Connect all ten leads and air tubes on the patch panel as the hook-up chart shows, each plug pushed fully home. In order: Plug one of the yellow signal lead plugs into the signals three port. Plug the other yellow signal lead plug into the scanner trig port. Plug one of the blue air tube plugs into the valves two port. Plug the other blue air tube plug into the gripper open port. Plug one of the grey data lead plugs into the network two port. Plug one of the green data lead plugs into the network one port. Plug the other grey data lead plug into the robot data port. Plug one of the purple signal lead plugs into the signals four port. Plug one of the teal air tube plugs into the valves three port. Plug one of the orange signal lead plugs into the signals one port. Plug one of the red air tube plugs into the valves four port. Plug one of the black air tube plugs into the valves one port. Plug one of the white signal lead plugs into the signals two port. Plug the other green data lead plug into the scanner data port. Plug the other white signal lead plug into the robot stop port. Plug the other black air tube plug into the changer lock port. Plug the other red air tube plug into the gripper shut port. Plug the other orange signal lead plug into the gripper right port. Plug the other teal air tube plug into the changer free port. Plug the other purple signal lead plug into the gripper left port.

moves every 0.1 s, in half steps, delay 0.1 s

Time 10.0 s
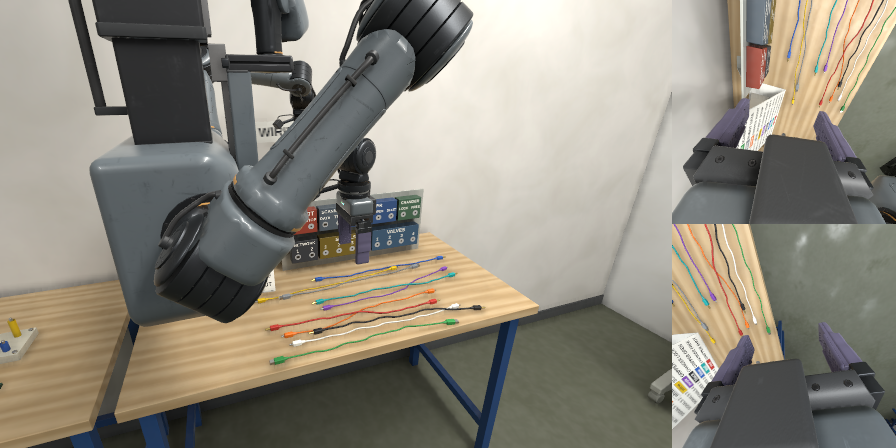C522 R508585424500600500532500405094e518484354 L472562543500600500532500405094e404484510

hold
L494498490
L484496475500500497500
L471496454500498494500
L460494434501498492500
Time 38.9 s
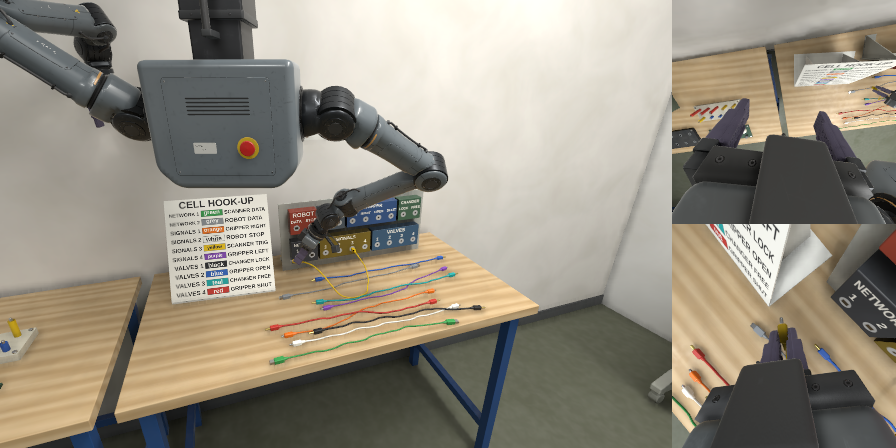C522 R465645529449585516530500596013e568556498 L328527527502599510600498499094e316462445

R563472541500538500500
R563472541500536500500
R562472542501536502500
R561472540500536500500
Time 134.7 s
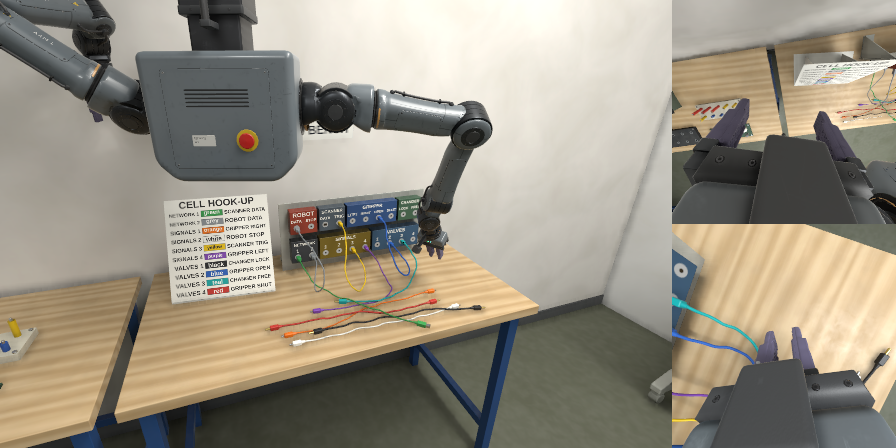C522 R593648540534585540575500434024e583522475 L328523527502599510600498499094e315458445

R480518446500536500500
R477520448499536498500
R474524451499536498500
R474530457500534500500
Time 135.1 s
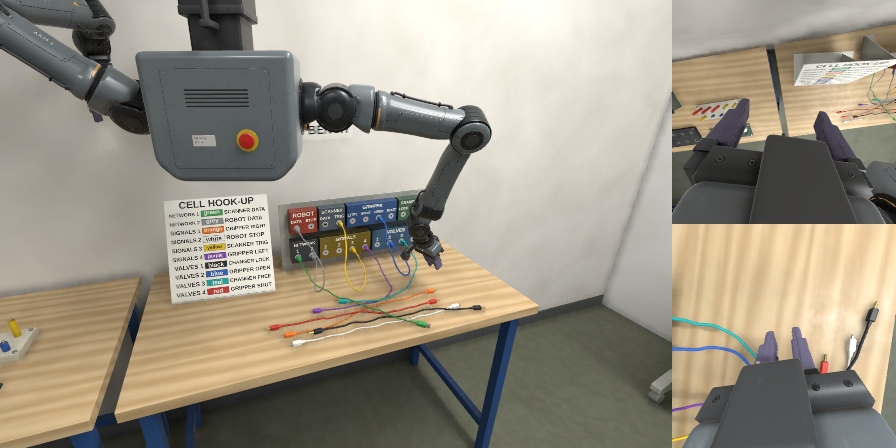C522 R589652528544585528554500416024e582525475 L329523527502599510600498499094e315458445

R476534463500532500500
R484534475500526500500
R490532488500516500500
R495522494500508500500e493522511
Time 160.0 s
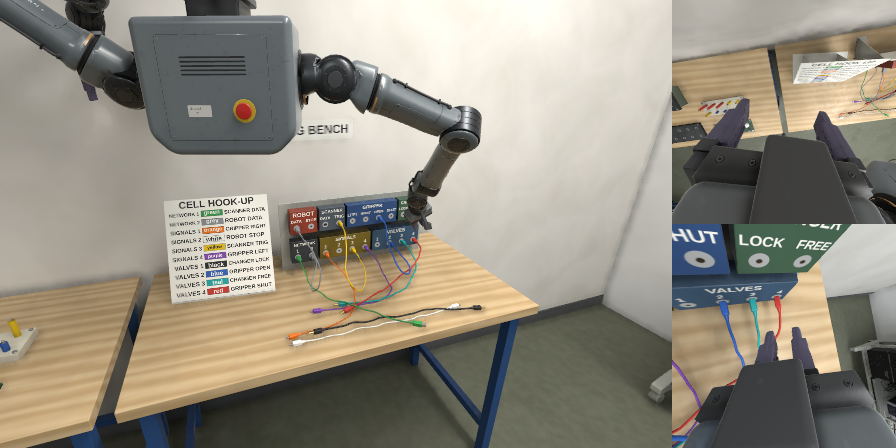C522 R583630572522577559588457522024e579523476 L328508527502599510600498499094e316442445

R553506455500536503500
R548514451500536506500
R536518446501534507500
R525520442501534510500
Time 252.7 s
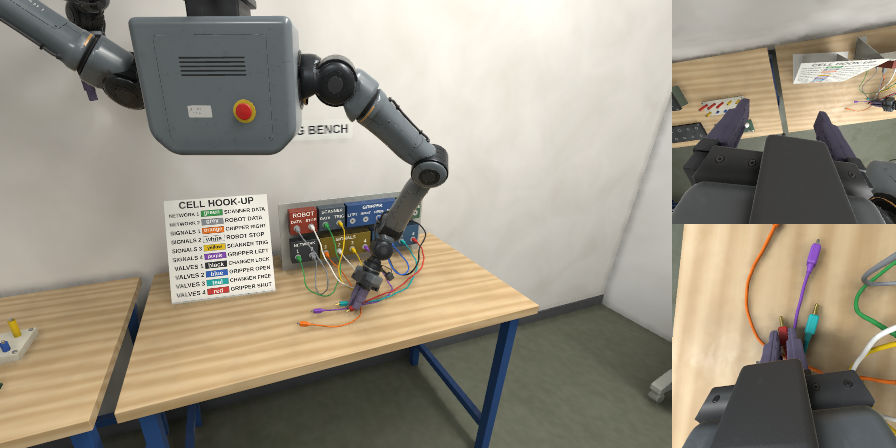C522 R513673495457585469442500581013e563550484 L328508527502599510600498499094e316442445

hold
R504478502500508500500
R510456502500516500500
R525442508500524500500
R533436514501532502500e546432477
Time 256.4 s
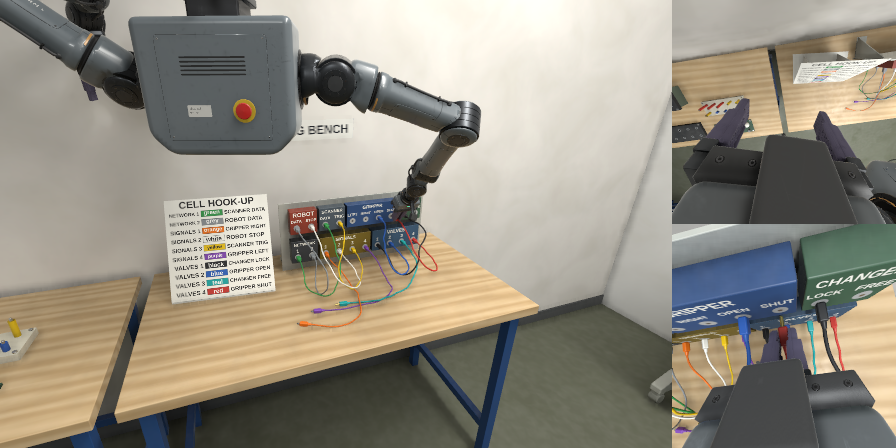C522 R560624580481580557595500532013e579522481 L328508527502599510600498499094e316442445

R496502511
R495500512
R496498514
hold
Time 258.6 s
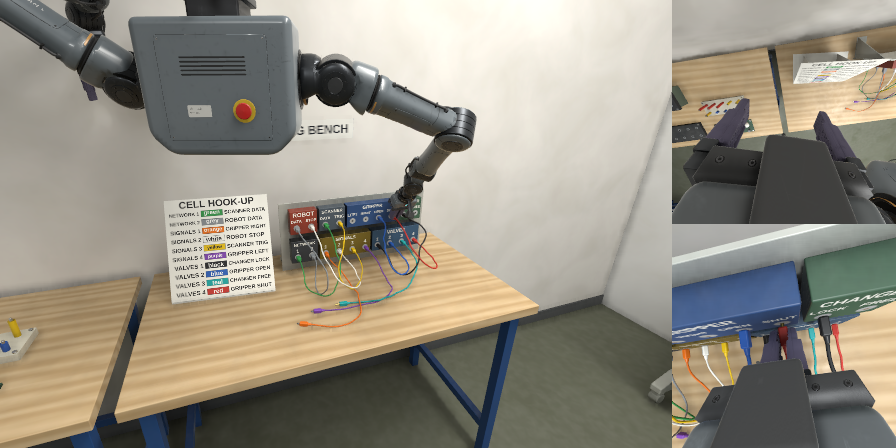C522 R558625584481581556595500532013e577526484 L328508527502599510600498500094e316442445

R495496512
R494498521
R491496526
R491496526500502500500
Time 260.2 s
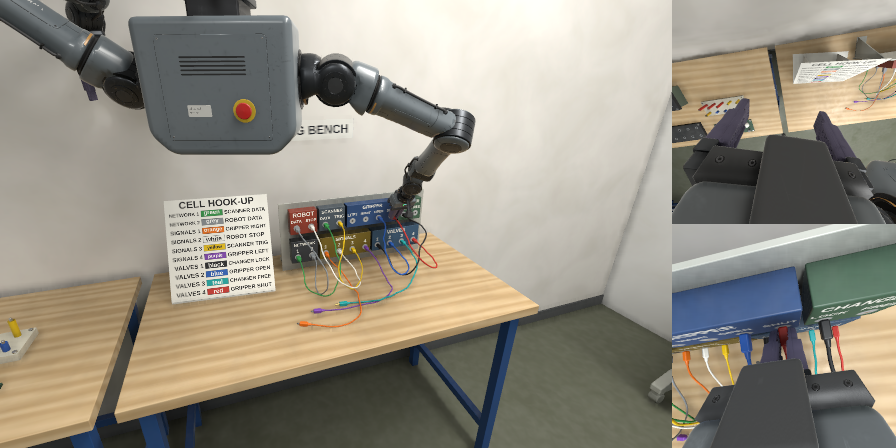C522 R558625586481581556595500532013e576527484 L329508527502599510600498499094e316442445

R494496518496500498500
R498498510503500500500
R500500500508500504510
R500500500507500502500
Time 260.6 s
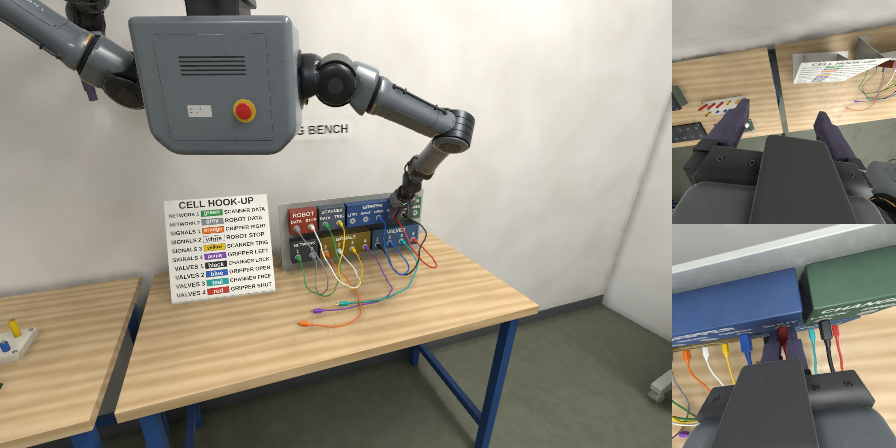C522 R558625586481581555595500532013e576527485 L329508527502599510600498499094e316442445

hold
hold
R500498494
R504484483
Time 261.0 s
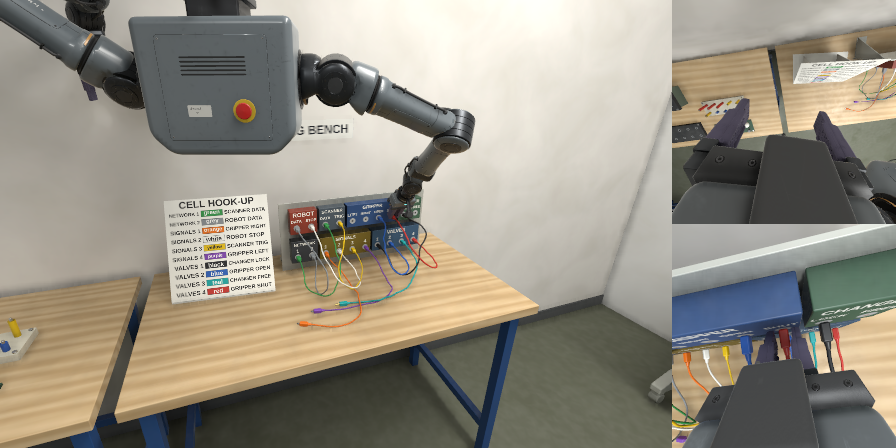C522 R558624586481580557595500532023e576527484 L328508527502599510600498500094e316442445

R505468472500498500500
R493458448500488500500
R469458427500478500500
R452472415500474500500
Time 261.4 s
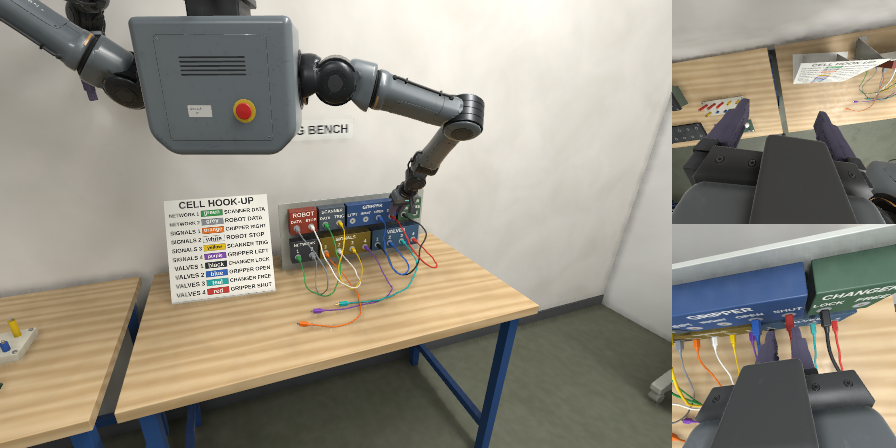C522 R556617577478580556593500538023e580518480 L328508527502599510600498499094e316442445

R439488413500474500500
R435502411498476501500
R435512414498476501500
R435522414499476498500
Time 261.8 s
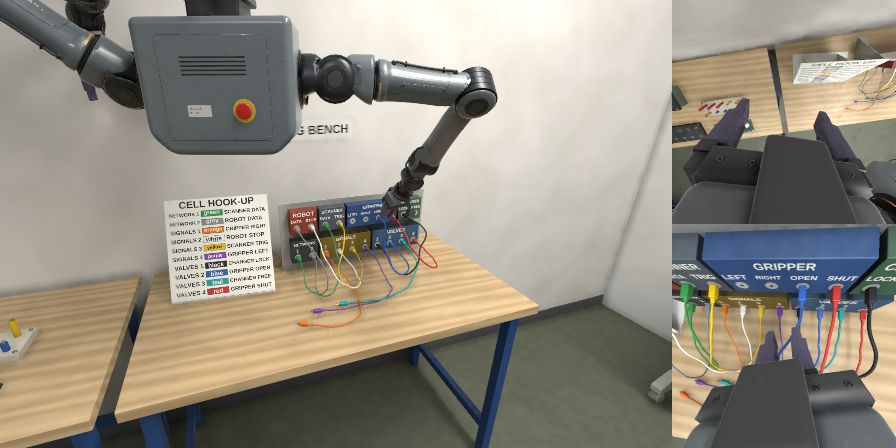C522 R543615557468580550584500555023e583503476 L328508527502599510600498499094e316442445

R436528415499478498500
R436530415497478500500
R436532418496476498500
R434534419497476497500
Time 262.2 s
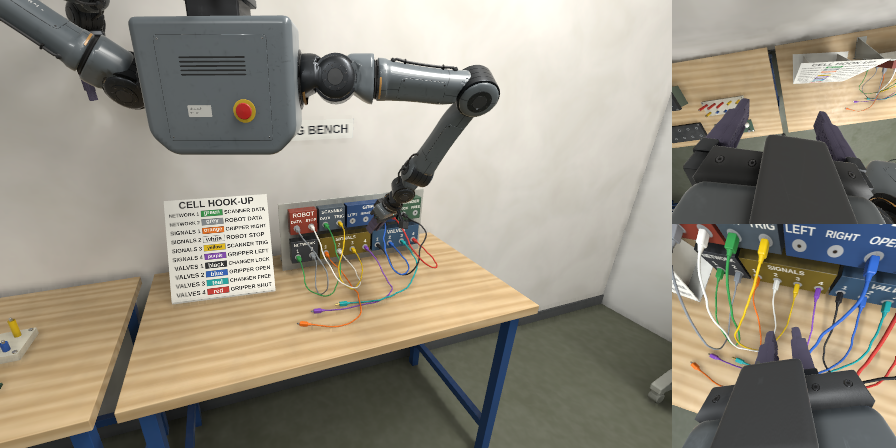C522 R529621538461582542573500569023e583502475 L328508527502599510600498499094e316442445

R434536419497478497500
R433538421497478497500
R432538424497478497500
R432538424496478498500
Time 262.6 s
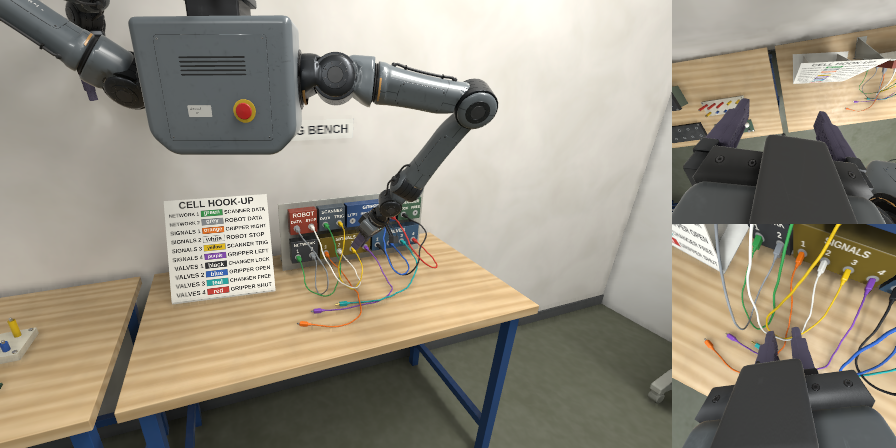C522 R514630521456583533560499580023e582509472 L329508527502599510600498499094e316442445

R434540425499478498500e488550489
R434544425499478498500
R434544428499478498500
R434544425499476498500
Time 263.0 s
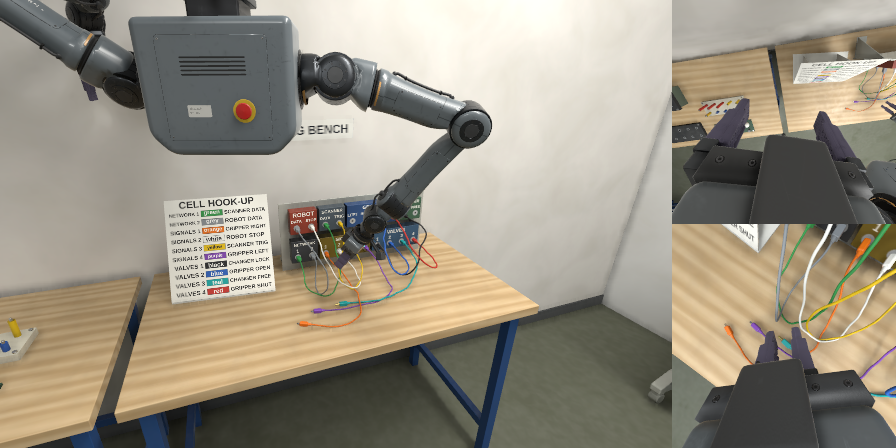C522 R500639504452584524545500589023e579521469 L328508527502599510600498499094e316442445

R434546425499478498500
R434546428499478498500
R435546427499478498500
R439548431500478500500
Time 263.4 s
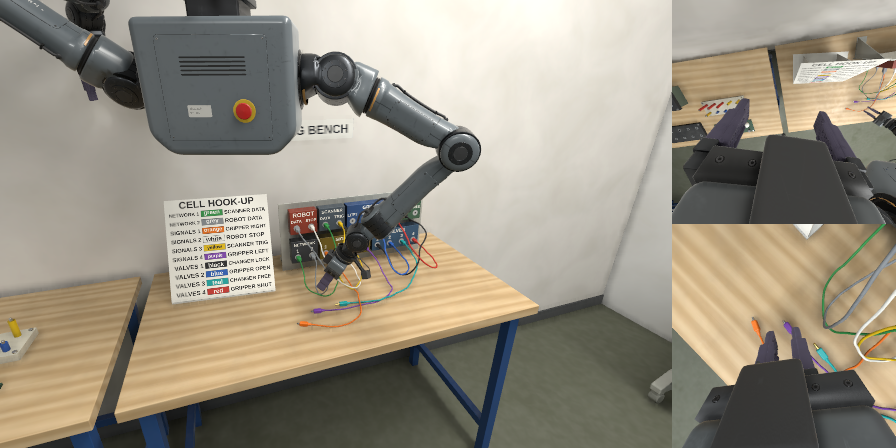C522 R485649487449585515529500596023e573534465 L328508527502599510600498499094e316442445

R443550439500478500500
R460546456500480500500
R478538477500486500500
R492522491
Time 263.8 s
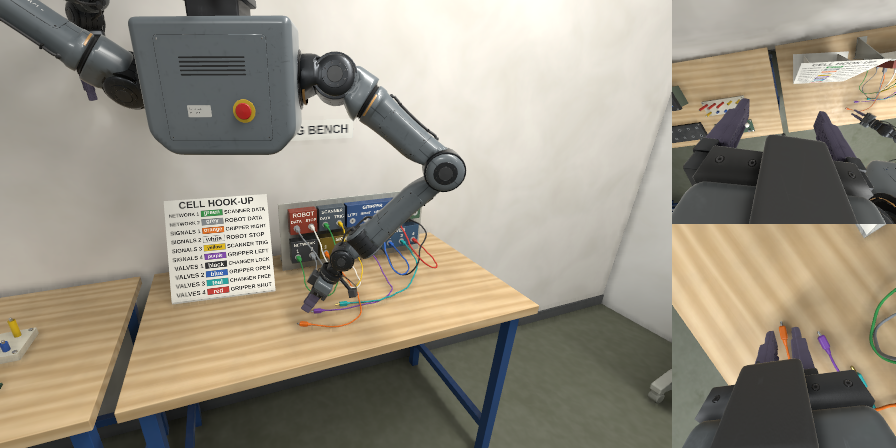C522 R474660475448585507514500599023e565546461 L328508527502599510600498499094e316442445

R497510497500496500500
hold
hold
hold
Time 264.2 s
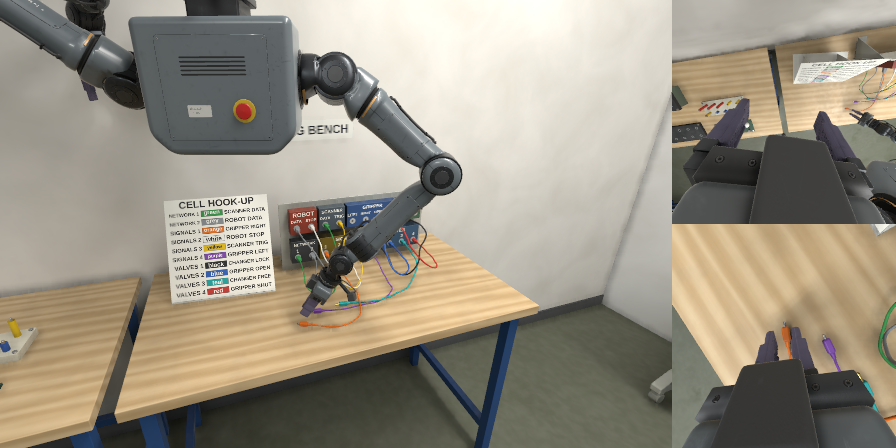C522 R474662475447585506511500599023e563549461 L328508527502599510600498499094e316442445

R501526502
R501552502499502498500
R497552500
R502540499500500500500
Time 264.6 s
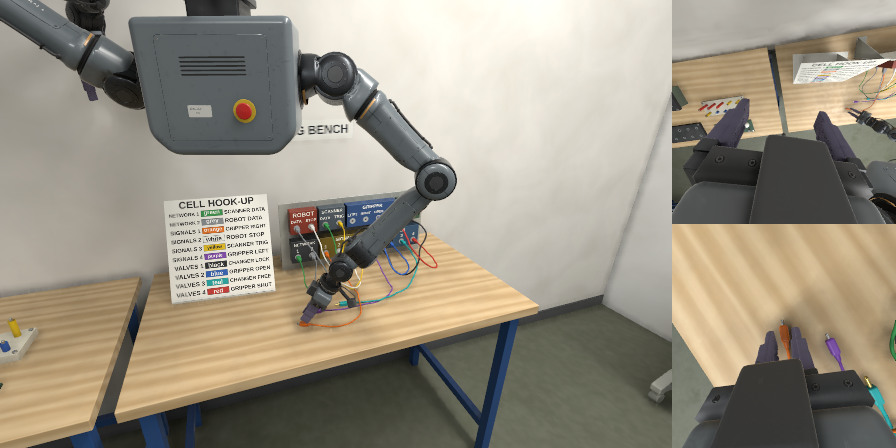C522 R474669475448585506512500599023e560552461 L328508527502599510600498499094e316442445

R503526500
R500512500
R500504500
hold
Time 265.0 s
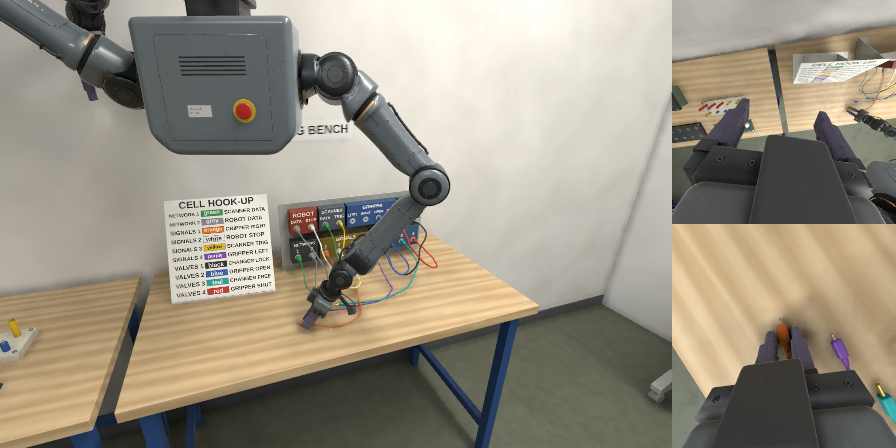C522 R474674475448585506511500599023e557556461 L328508527502599510600498499094e316442445

R500502500500500500477
hold
hold
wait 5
R503480503500506500500
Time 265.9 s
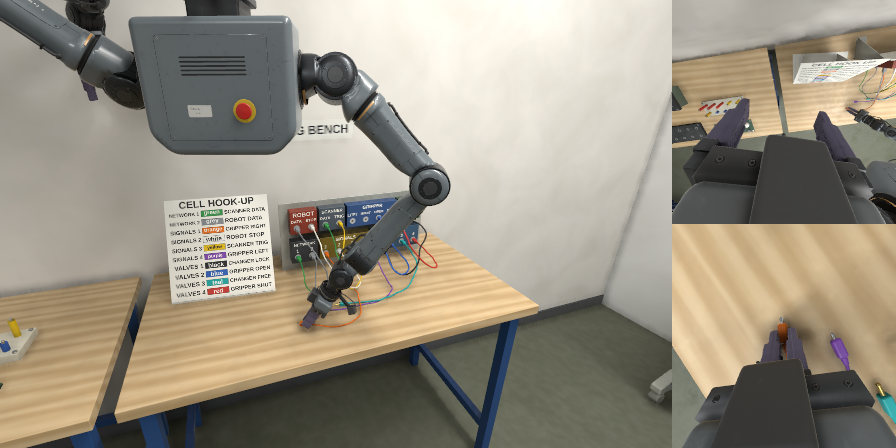C522 R474674475448585506512500599013e557556461 L329508527502599510600498499094e316442445

R511458509500512500500
R529442525500518500500
R543434542500522500500
R554432554500524500500
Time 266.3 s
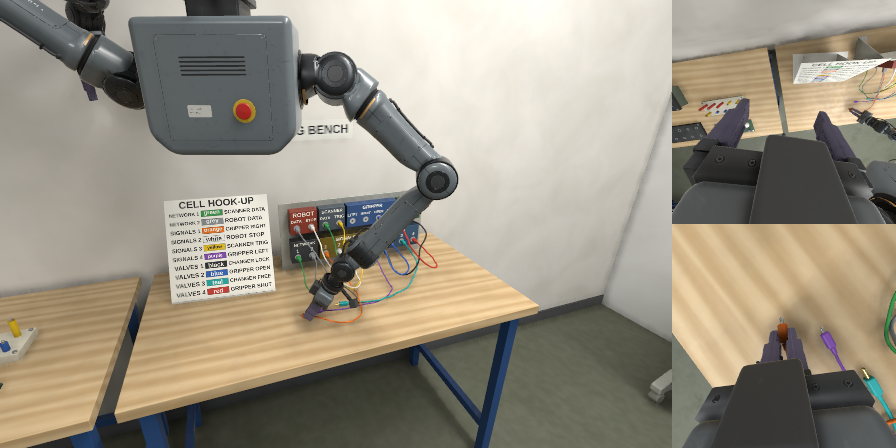C522 R477666477449585510520500598013e562550460 L328508527502599510600498499094e316442445

R559434557500522500500
R560436559500522500500
R562438560501524502500
R562440560501524502500
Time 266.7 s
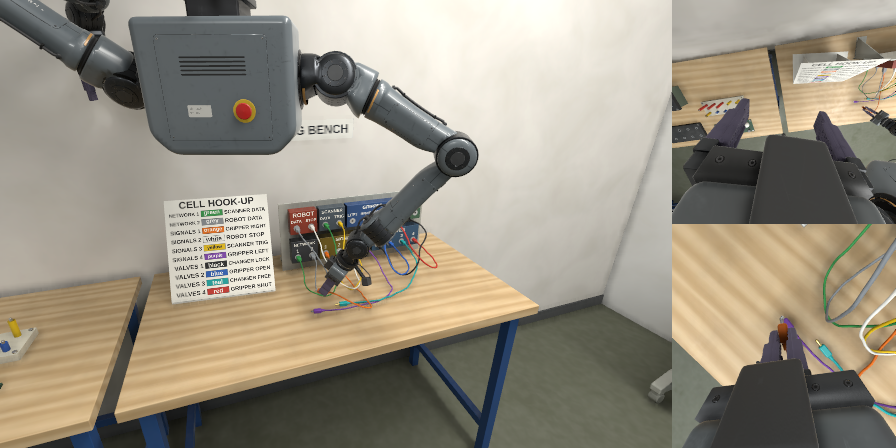C522 R490651490452585519537500593013e573535463 L328508527502599510600498499094e316442445

R562440560500524500500
R563440565500524500500
R561444566500524500500
R561448569500522500500
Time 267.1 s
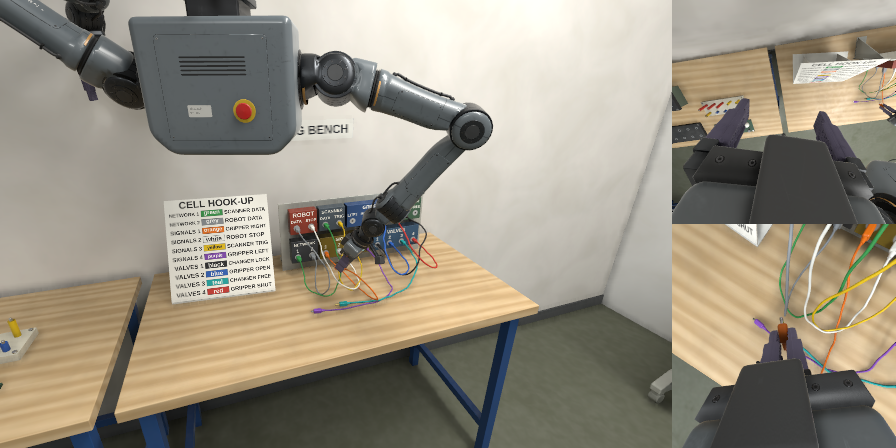C522 R503637504456585528554500584013e580519468 L328508527502599510600498499094e316442445

R561450572500522500500
R561452574500524500500
R559454576500524500500
R559458579500524500500
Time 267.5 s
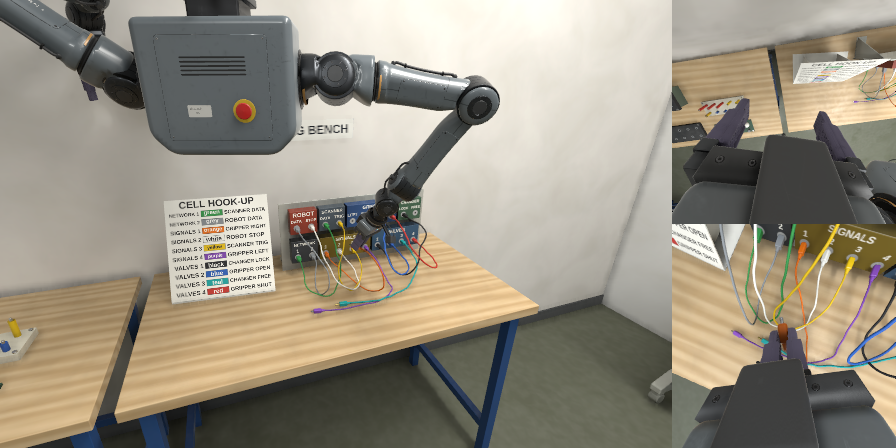C522 R517626520461585535568500573013e583505473 L329508527502599510600498499094e316442445

R557462583500524500500
R553472587500524500500
R546482592502526499500
R535500596502528499500
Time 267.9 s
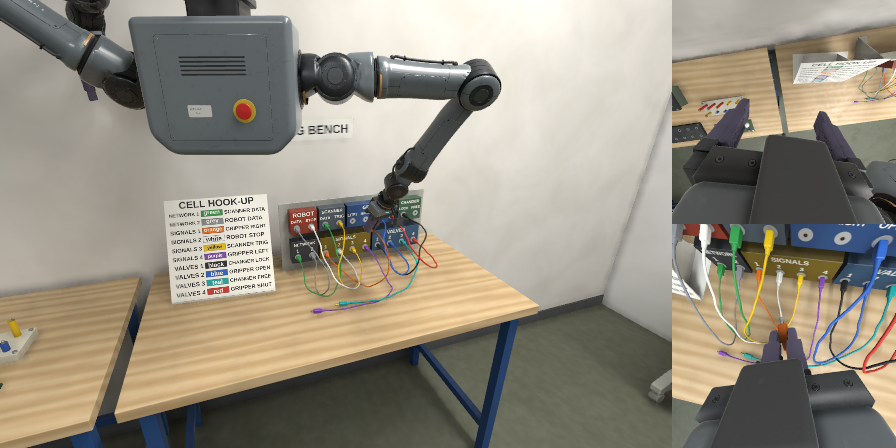C522 R529618538468585542580501560013e583498475 L329508527502599510600498499094e316442445

R520518598500528500500
R507530594500526500500
R496536588500524500500e477596522
R490530569500518500500
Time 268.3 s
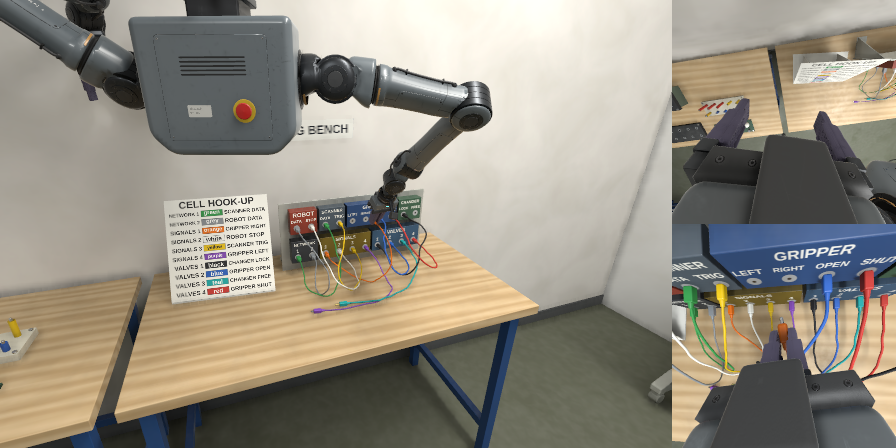C522 R534621560478585548591501542013e581514476 L329508527502599510600498499094e316442445

R488518547500512497500
R493510522
R496504508500502500500
R501502502
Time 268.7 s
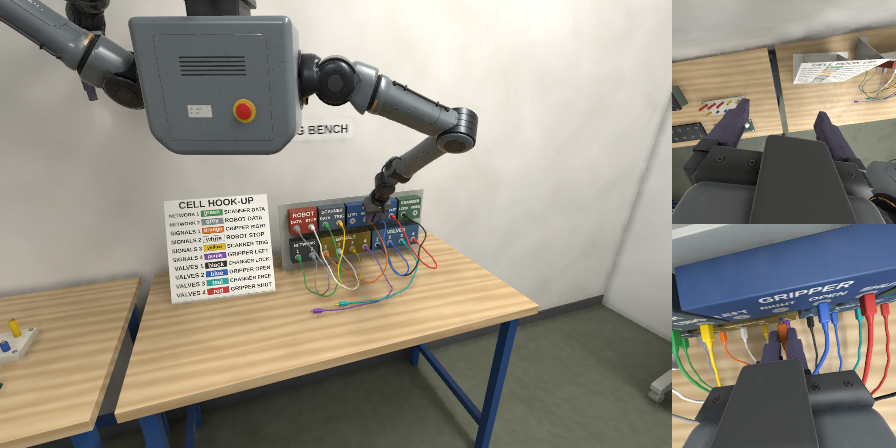C522 R532625571483585549595500532013e577526481 L328508527502599510600498499094e316442445

hold
hold
hold
hold
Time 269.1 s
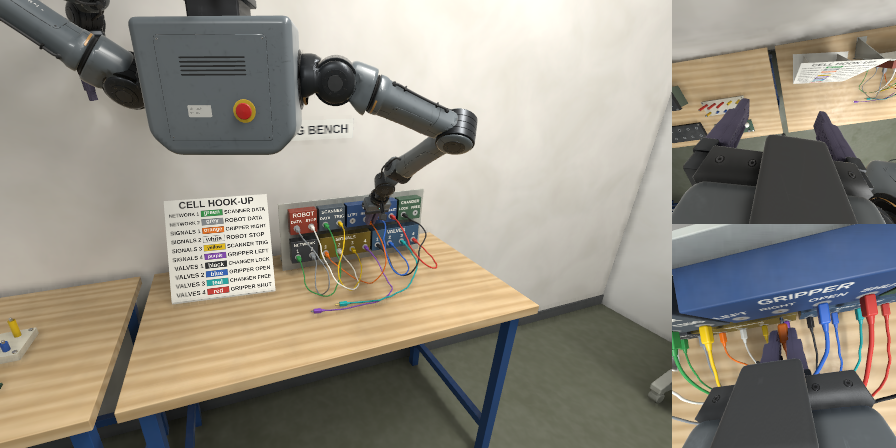C522 R532626571483585550595500532013e577527481 L328508527502599510600498499094e316442445

hold
R498500507
R498498513
R496498517
R495500515
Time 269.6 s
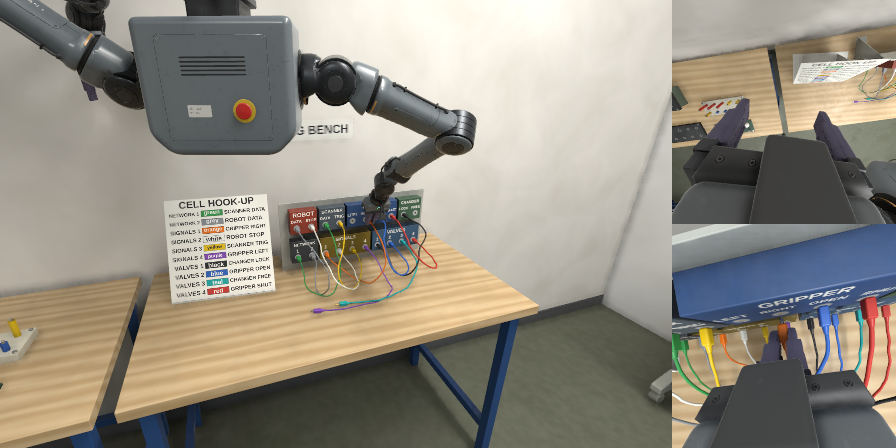C522 R532625572483585549595500532013e576527481 L328508527502599510600498499094e316442445

R494498518
R494498521
R494500526
R491498529
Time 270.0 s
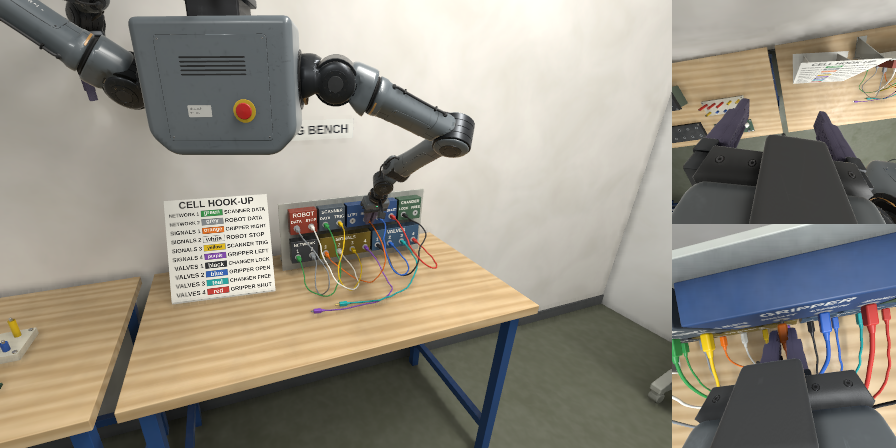C522 R531625574483586549595500532013e576529483 L329508527502599510600498499094e316442445

R494498526499502498500
R494496521496500498500
hold
R496498520
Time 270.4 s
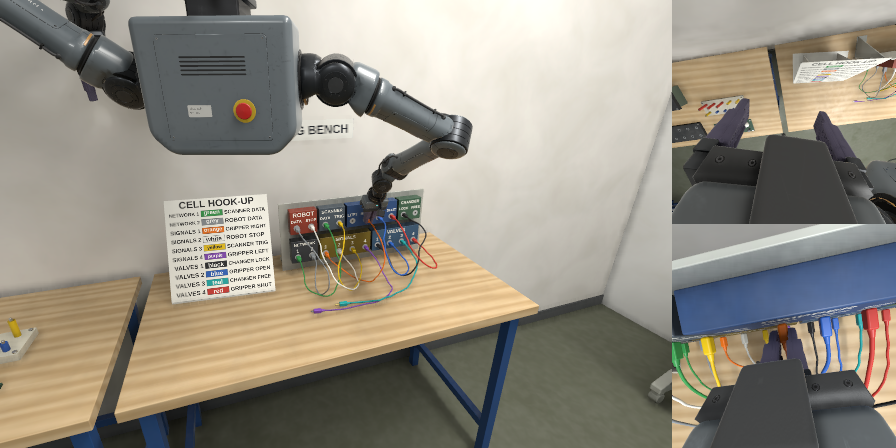C522 R531625575484588546595500533013e575531485 L329508527502599510600498499094e316442445

R498500510507502502500
R500500500510502502500
R502500499507500502500
hold
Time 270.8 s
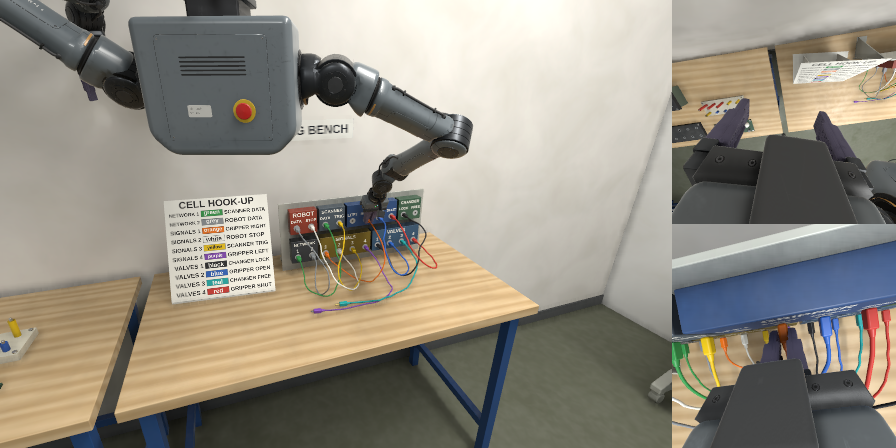C522 R531625575484586548595500532013e575530483 L328508527502599510600498500094e316442445

hold
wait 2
R502498499500500500511
hold
hold
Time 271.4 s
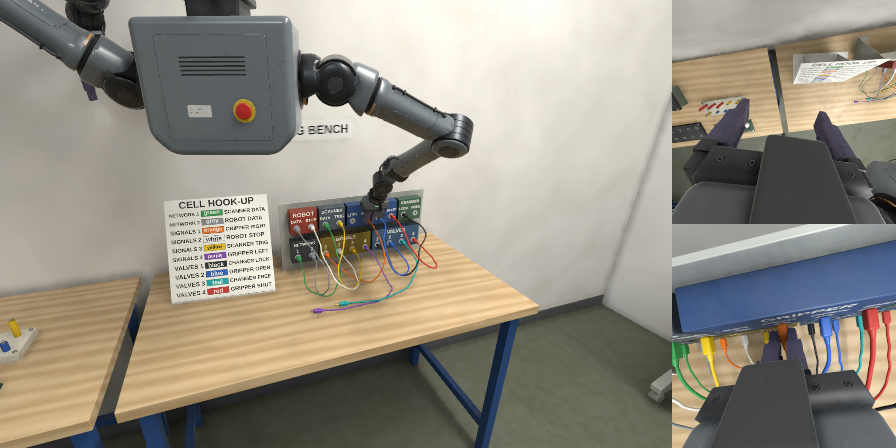C522 R531626575483586549595500533013e575530483 L328508527502599510600498500094e316442445

hold
hold
hold
R502490493
R504472483
